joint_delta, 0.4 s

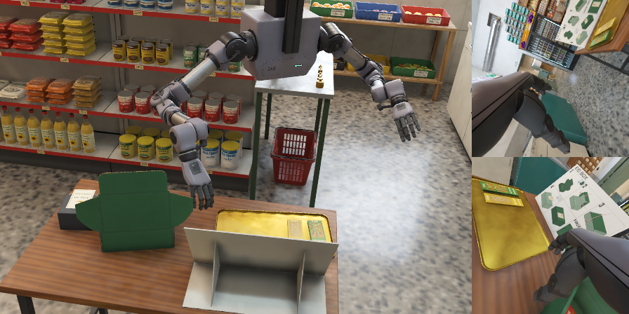R joints 1 57 103 59 -65 -1, 481 -501 133, -6 0 -100, 97 22 -6, 84, tips 15 -3 124, 25 96 126, 5 97 125, -15 96 122, -38 94 107. L joints -18 54 133 26 -35 -5, 480 345 223, 61 14 -78, -65 66 -38, 96, tips 15 12 123, 26 -105 124, 5 -106 125, -16 -106 122, -40 -102 103. Torso joints 451. Base. Camera 1806 -947 1137, -79 34 -52, 37 93 4

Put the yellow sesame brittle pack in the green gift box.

R612315510433367348499t500500500i500500500m500500500r500500500l499501500 L499503499501503502500 B500500500
